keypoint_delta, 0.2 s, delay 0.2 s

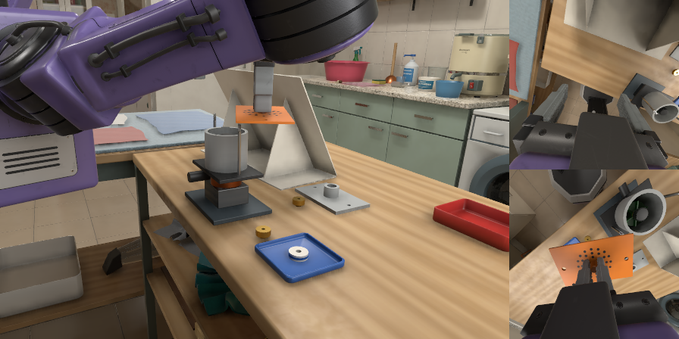R 15 92 640, 0 100 1, -5 -1 100, 13. L -170 69 1006, 0 100 0, 68 0 -74, 94. Base. Camera 328, 1 31 95, 100 -2 0

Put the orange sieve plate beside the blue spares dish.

R562571391489499514513499482 L500500500 B500500500
